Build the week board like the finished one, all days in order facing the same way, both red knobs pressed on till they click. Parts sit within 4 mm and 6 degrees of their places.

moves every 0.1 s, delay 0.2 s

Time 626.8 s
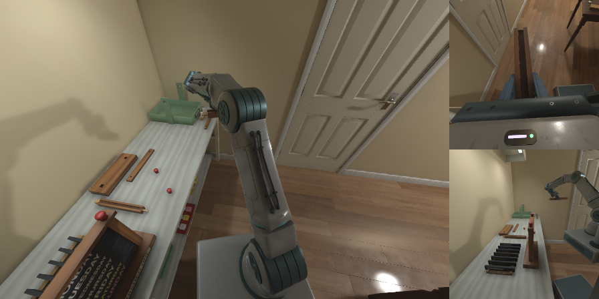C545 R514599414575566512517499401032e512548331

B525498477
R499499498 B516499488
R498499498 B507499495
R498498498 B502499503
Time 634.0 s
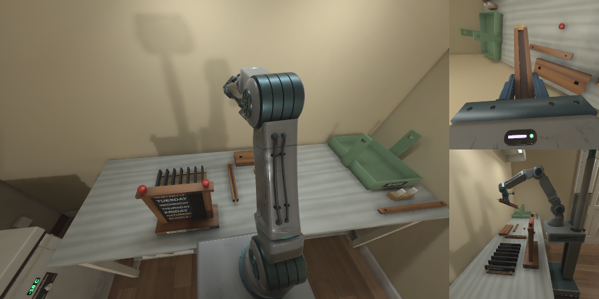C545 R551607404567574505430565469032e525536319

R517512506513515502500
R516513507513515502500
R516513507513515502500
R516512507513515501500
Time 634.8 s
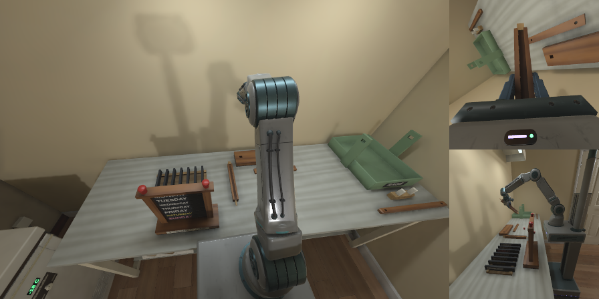C545 R564618410565576504426562525032e527540326

R513514510513515501500
R513514510513515501500
R512514510513515501500
R513514510513515501500
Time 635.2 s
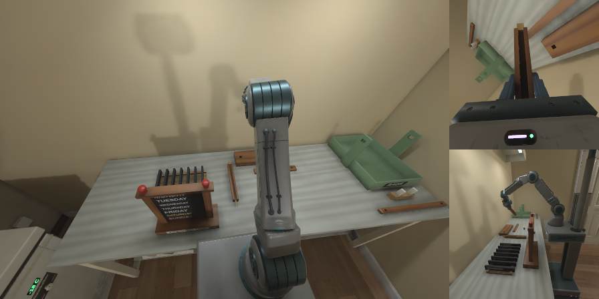C545 R570624414564577504433553551032e527543330

R512515510513514501500
R512515511513514501500
R512515511513515501500
R512515511513515500500
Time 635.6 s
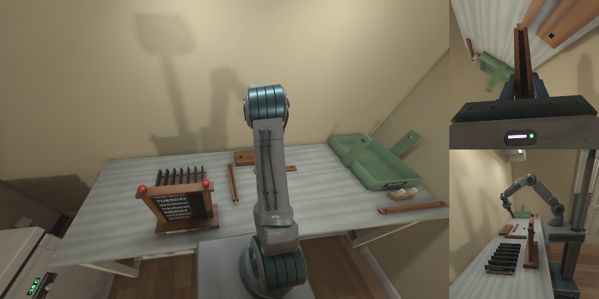C545 R575630418564577505445540573032e527548335

R511515512513515500500
R510515512514514501500
R510515512514514501500
R510516512513514501500e503515513
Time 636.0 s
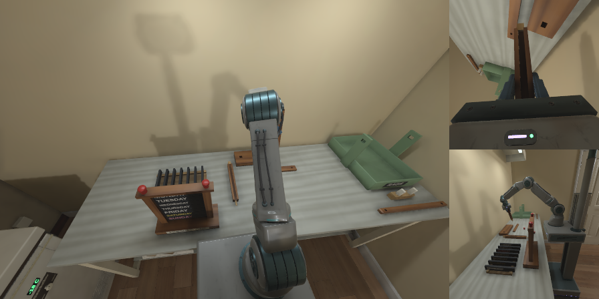C545 R579636423564577506462525589032e527554341

R510518512512514500500e503518514
R510522512511512500500
R507523509508508500500
R504520506505505500500
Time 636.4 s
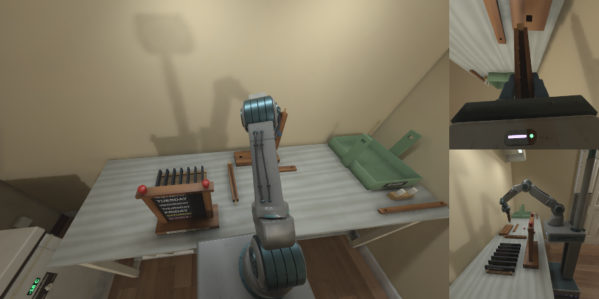C545 R584644428565576507481507598032e527560346

R502514502
R500508501501501500500
hold
hold
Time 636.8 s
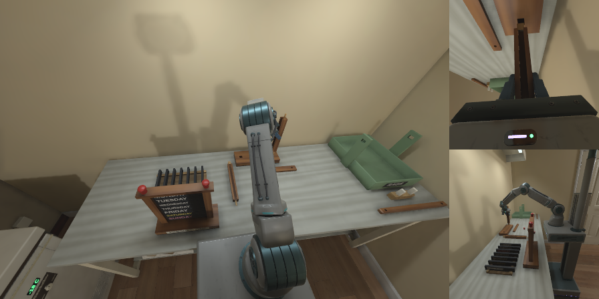C545 R585651430565576507488501599032e527567350

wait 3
R500501500
R500503500
R500504500
R500504500
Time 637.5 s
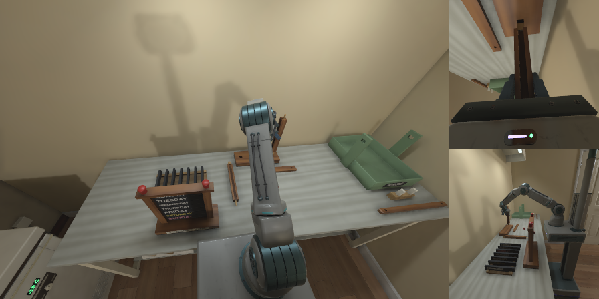C545 R585652430565576507488501599032e527567351

R500505500
R500505500
R500505500
R500505500
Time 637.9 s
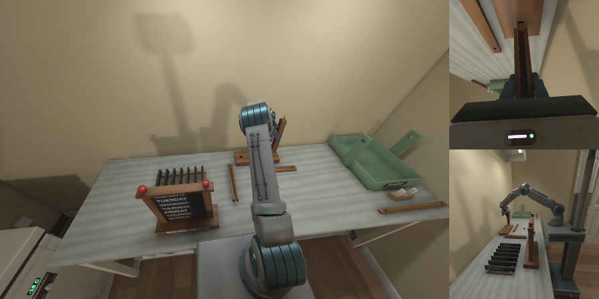C545 R585654430565576507488501599032e527568352

R500505500
R500506500
R500505500
R500505499
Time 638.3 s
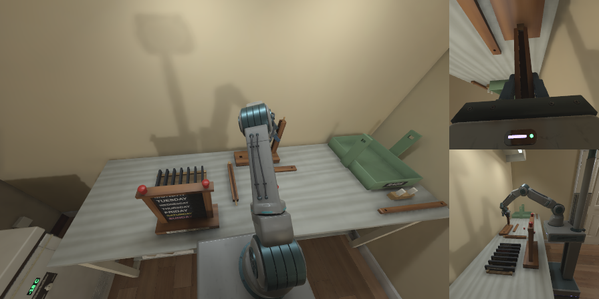C545 R585656430565576507488501599032e527570352

R500505499
R500505500
R500505500
R500505500
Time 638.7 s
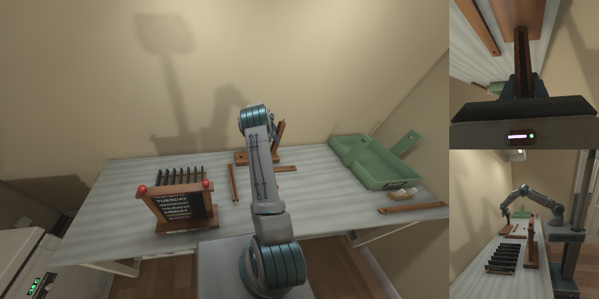C545 R585659430565576507488501599032e527571353

R500505499
R499505500
hold
R500501500
